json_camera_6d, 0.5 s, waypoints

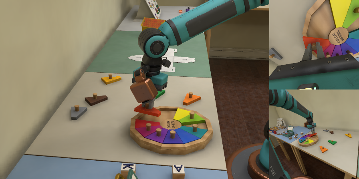R 46 50 1232, -6 90 44, 87 27 -42, 16. Camera 632, 0 -91 -41
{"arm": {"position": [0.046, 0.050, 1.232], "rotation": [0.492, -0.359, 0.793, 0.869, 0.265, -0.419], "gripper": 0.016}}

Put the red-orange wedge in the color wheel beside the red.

{"arm": {"position": [0.048, 0.065, 1.236], "rotation": [0.453, -0.367, 0.812, 0.890, 0.246, -0.385], "gripper": 0.000}}
